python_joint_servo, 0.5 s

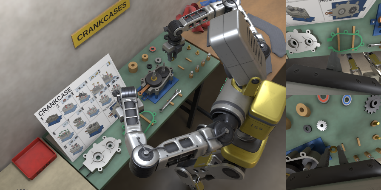R joints 96 50 -101 107 91 -82 77, 431 -214 85, 0 0 -100, -36 -93 0, 25. L joints 113 57 -113 112 100 -82 23, 408 246 131, 0 0 -100, -49 -87 0, 0. Torso joints 381. Base. Camera 40 769 1282, 28 -48 -83, -87 -50 0
right.servo_j([1.670, 0.880, -1.766, 1.863, 1.596, -1.437, 1.341])
right.gripper.move(0.025)
left.servo_j([1.966, 0.987, -1.971, 1.957, 1.748, -1.434, 0.399])
left.gripper.move(0.000)
torso.move(0.381)
base.move(0.000, 0.000, 0.000)

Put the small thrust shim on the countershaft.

right.servo_j([1.826, 0.675, -1.663, 1.800, 1.780, -1.592, 1.483])
right.gripper.move(0.022)
